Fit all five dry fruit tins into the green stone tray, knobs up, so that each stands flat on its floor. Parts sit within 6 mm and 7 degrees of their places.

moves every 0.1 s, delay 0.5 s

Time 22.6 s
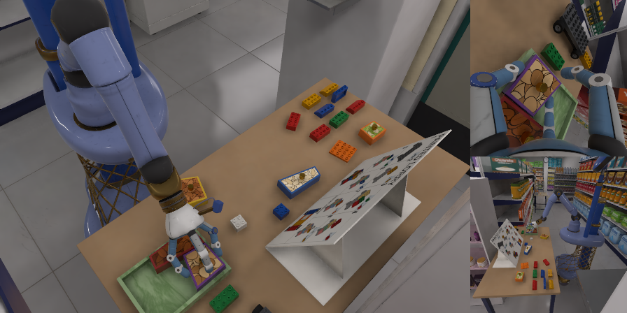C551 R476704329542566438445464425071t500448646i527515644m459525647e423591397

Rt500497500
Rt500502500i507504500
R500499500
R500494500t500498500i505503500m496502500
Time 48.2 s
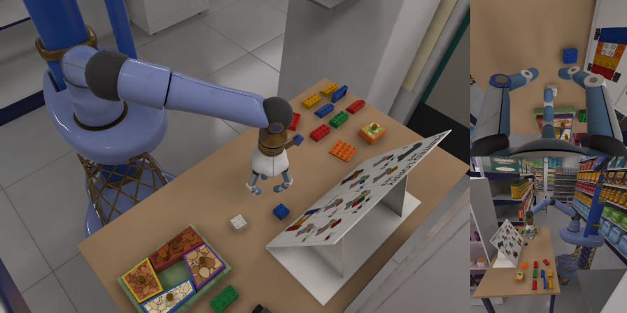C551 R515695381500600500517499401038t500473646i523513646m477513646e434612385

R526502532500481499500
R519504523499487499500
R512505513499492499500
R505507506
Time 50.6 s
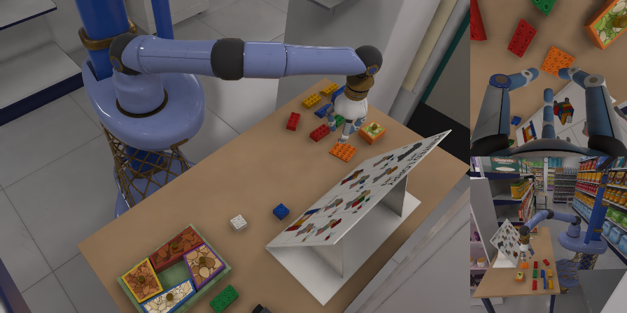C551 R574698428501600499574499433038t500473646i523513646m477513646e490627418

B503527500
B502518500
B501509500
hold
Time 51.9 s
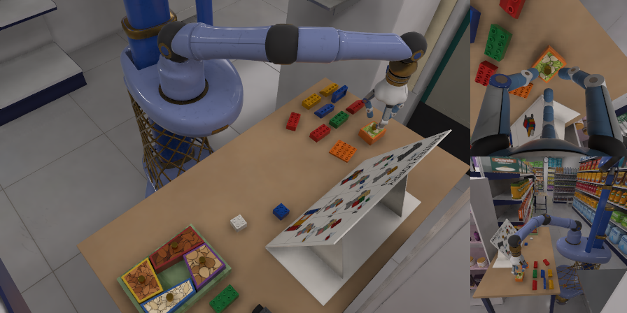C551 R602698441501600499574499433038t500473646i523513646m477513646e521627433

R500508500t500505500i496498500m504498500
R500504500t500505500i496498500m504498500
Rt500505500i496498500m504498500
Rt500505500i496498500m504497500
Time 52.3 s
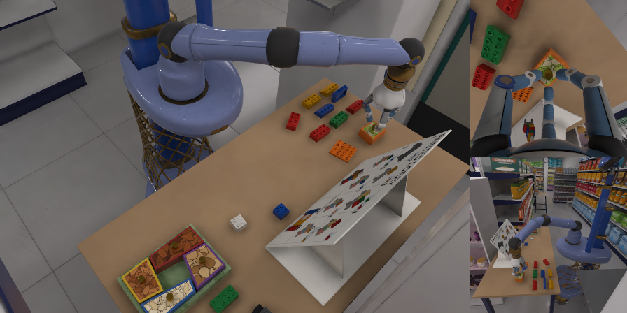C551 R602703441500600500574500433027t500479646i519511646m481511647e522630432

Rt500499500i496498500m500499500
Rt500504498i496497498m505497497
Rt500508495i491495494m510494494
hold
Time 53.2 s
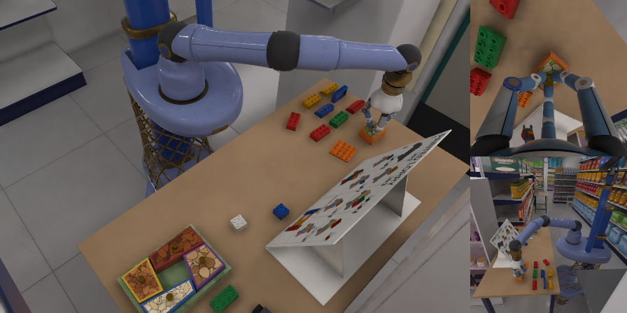C551 R602707442500600500574500433011t500487647i512507646m487507646e522631432

R474464481500516500500t500509496i490494494m511493494
R466472474500521501500t500510495i488493493m513492493
R459483468500526501500m513492492
R456493466501528500500
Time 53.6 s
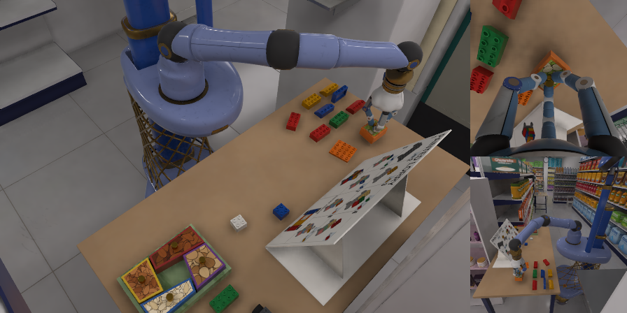C551 R601703441500600500574500432011t500488646i512507646m488507646e521630432

R454498465501529500500
R453499464501530501500
R454499464501530501500
R454499464500529501500e463480495
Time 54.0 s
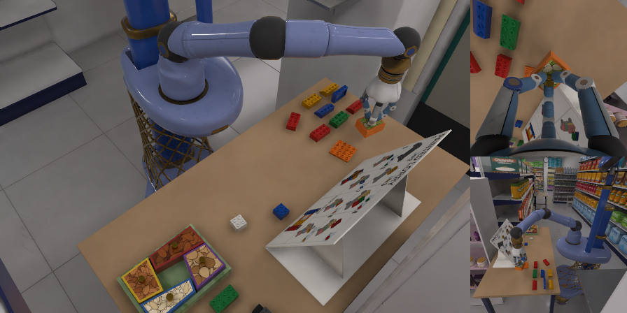C551 R591689433500600500556499417010t500488646i512507646m488507646e510617424

R454500464500529501500e464481499
R454500465500529501500e466484500
R454499465501529501500e467486501
R454499465501529501500
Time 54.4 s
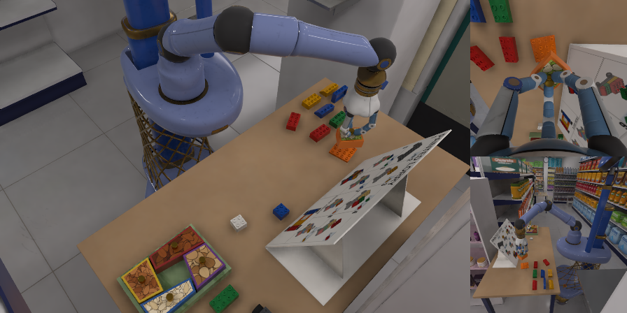C551 R571687417501600500516500401010t500488646i512507646m488507646e491607415

R454500465500529501500
R455500465500529501500
R455499465500529501500
R455499465500528501500
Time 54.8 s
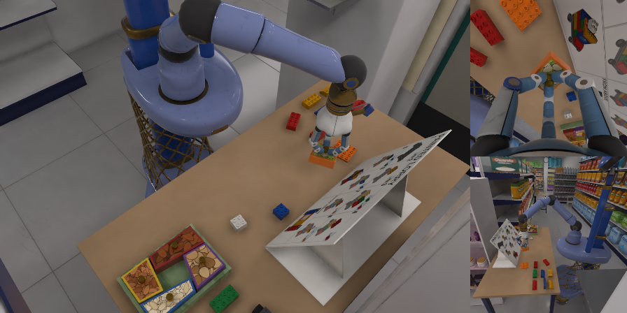C551 R551688401501600500471500404010t500488646i512507646m488507646e475598413

R455500465500528501500
R454500464499529501500
R454499464499529501500
R454499465500529500500
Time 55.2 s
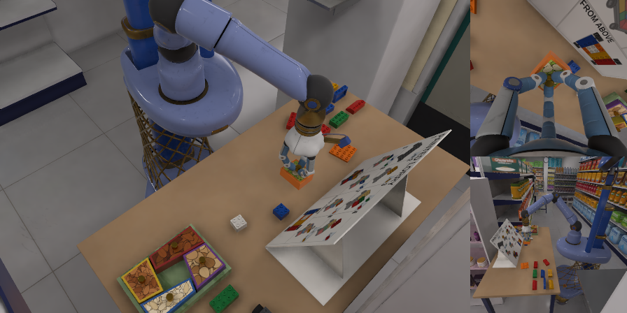C551 R531688385501600500432501426010t500488646i512507646m488507646e461594414

R455500465500529500500e482506495
R455500465499529501500e482509493
R455500465499529501500
R455499465500529501500e482514490
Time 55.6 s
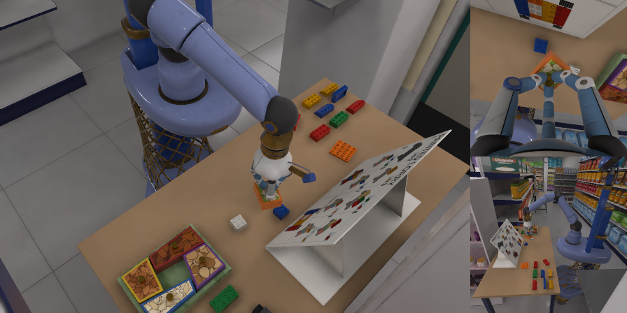C551 R511688369500600500407500462010t500488646i512507646m488507646e452592415

R455499465500528500500
R455500465499528500500
R458502467499527501500e489519488
R463505471500524501500e489523486
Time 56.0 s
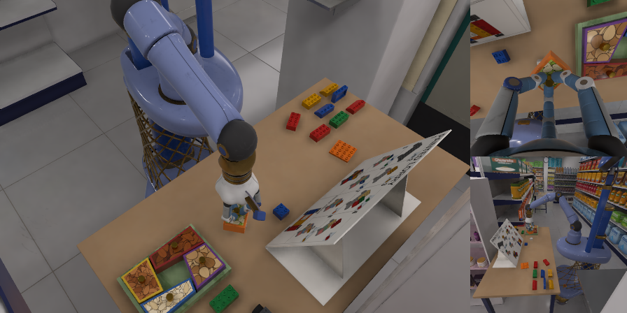C551 R491688353500600500400500506010t500488646i512507646m488507646e444595413

R470510477500519501500
R479514484499513501500
R489512491499507501500
R495508496499503500500
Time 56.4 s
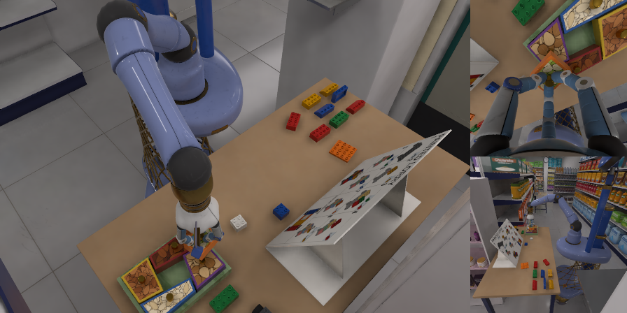C551 R471687337501600500413501549010t500488646i512507646m488507646e437601408

R499504499
R500501500
hold
hold
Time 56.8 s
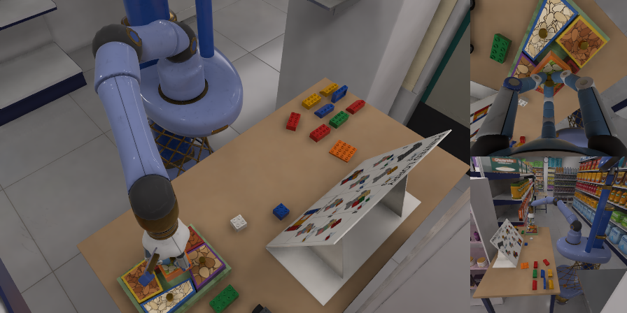C551 R458692327500600500431500572010t500488646i512507646m488507646e434611402

hold
hold
R500500500498501499500
R500501500
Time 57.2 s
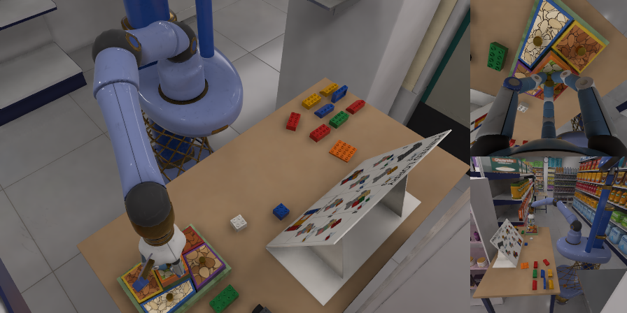C551 R457694326500600500433500574010t500488646i512507646m488507646e434612401

R500501500499501499500
R501503500
R500504500
R500505500
R500505500
R500505501
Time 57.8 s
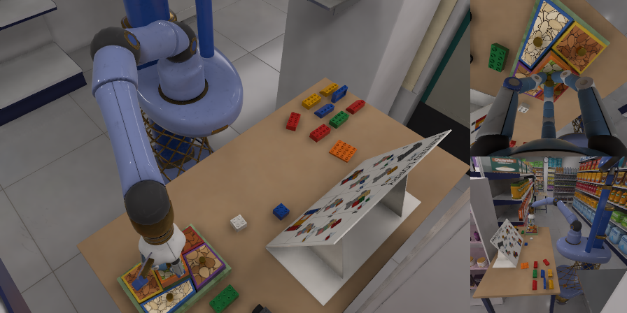C551 R456694326501600498434502575010t500488646i512507646m488507646e433611402

R500504500
R500504500
R500505500
R500505500
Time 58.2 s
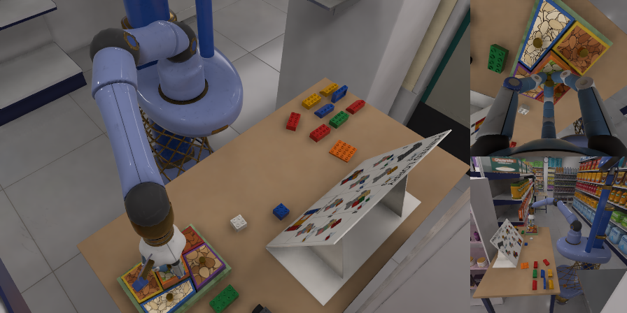C551 R457696325501600497434503575010t500488646i512507646m488507646e433612402

R500505500
R500505500
R500505500
R500504500
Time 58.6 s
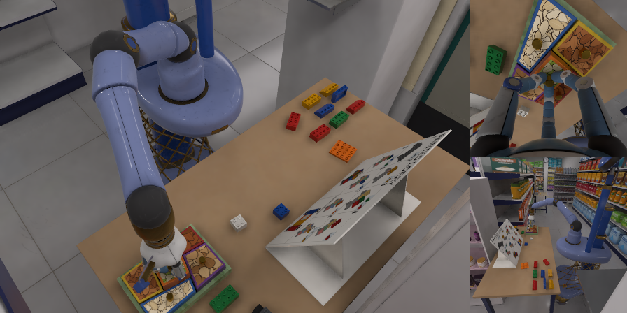C551 R457698326501600498434503575010t500488646i512507646m488507646e432613401

R500504500
R500505500
R500505500
R500503501t500510495i488492493m512492493
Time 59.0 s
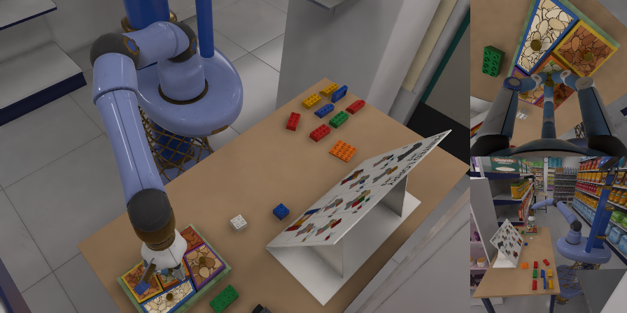C551 R457701325501600498434503575010t500488646i512507646m488507646e432614401

R500501501
hold
R500500500
hold
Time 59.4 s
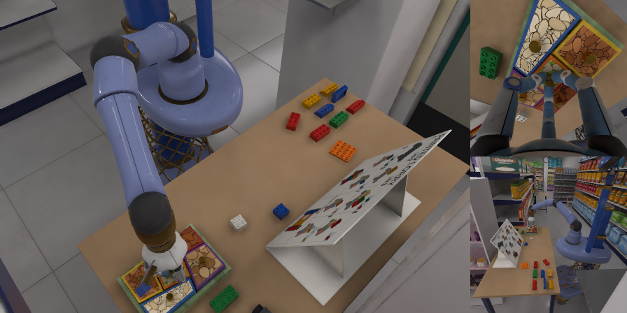C551 R457703325501600498434503575010t500488646i512507646m488507646e432615400

Rt500505498i494496497m506496497
Rt500499500i499500500m501500500
R500499500i501500500m499500500
Rt500499500i501501500m499501500
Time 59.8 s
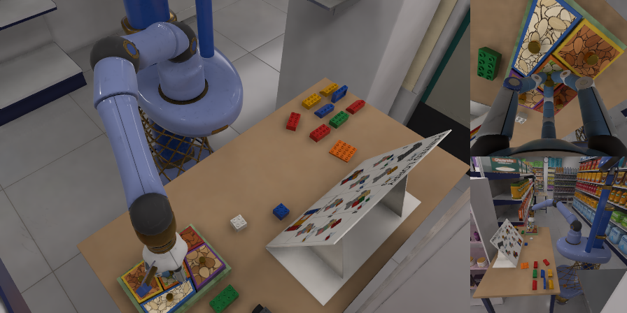C551 R457704325501600497434503575010t500488646i512507646m488507646e432615400

Rt500498499i502501499m498501499
Rt500497499i502501499m498501499
Rt500491500i507504500m493504500
Rt500489501i509505501m491505501
Ri507504501
Re491506500
Rt500498500e484512499
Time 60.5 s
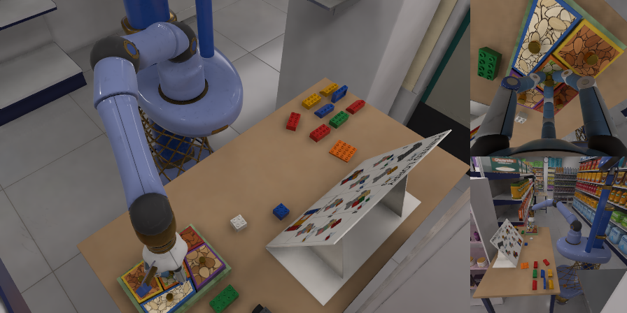C551 R457704325501600497434503575016t500485646i514508646m486508646e432615400

Re482515499
Re483516499
R500499500e485516499
R500494500e491508501
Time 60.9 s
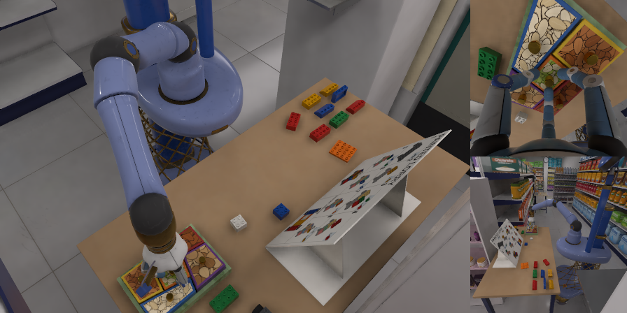C551 R457704325501600497434503575035t500474647i522513646m478513647e432615400

R500487500
R501474501499500500500
R501462502498500500500
R500453504496500500500
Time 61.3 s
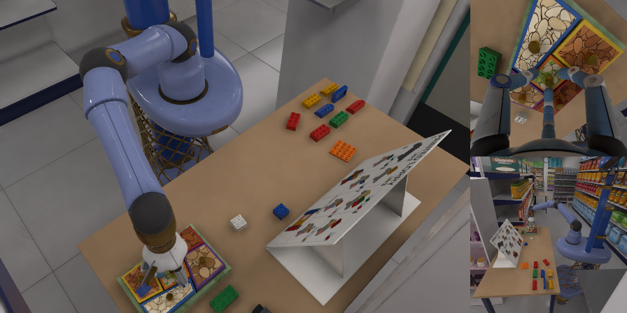C551 R457704325501600497434503575037t500473647i523513647m477513647e425621399

R500449507492500500500
R500450512486500499500
R500457517481500499500
R499469521477500500500
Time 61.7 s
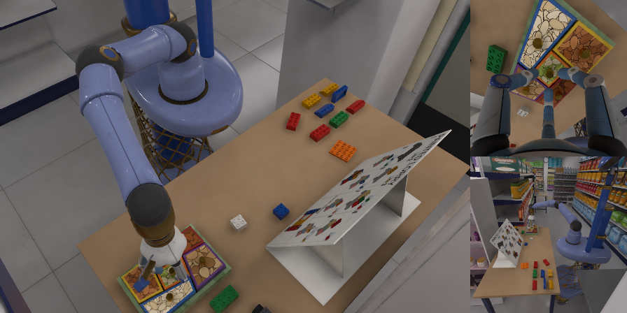C551 R457695326501600496434504575038t500473647i523513647m477513647e423621400

R499481522474500500500
R499492522474500500500
R500499521475500500500
R500502518479500499500e537467538
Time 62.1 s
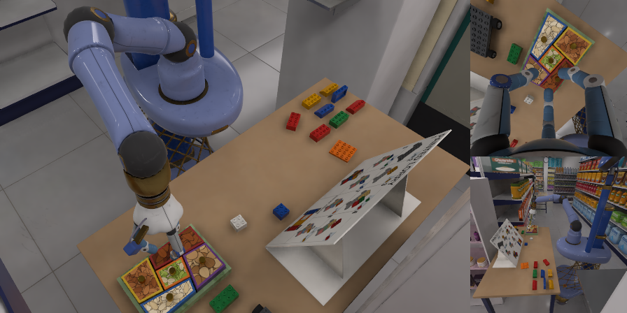C551 R457674329502598479434517573038t500473647i523513647m477513647e419606411

R501502514484500499500e538477526
R500502510490500499500e527487516
R501501507494500499500e512495508
R500500503497500499500e503498503
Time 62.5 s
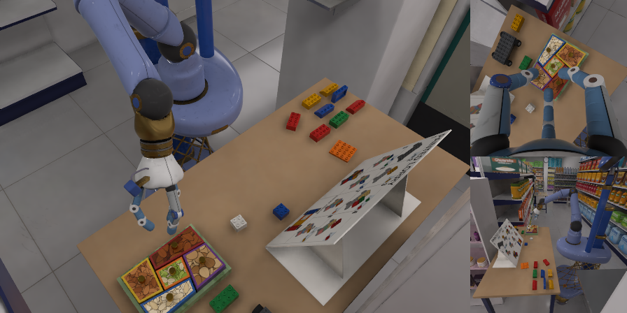C551 R456666337501582443434544561038t500473647i523513647m477513647e417586436

Re500499501
R500500500
R500500500
hold
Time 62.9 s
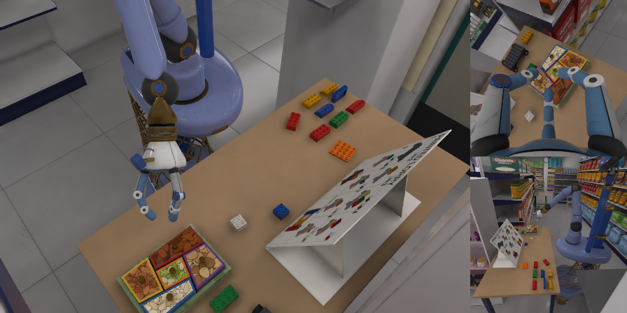C551 R457667343503568427435557550038t500473647i523513647m477513647e432575449

hold
hold
hold
hold
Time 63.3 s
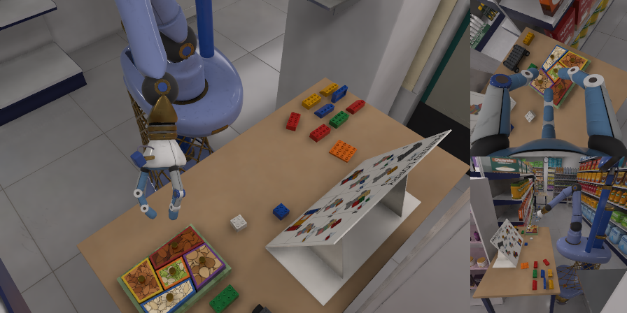C551 R457667343503567426435558549038t500473647i523513647m477513647e433574450

hold
hold
hold
hold
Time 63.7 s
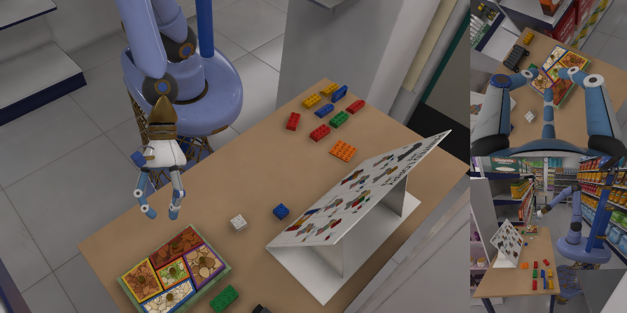C551 R457667343503567426435558549038t500473647i523513647m477513647e433574450

hold
hold
hold
hold
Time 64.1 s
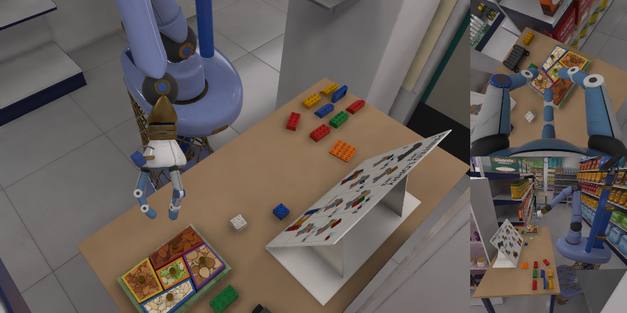C551 R457667343503567426435558549038t500473647i523513647m477513647e433574450

done
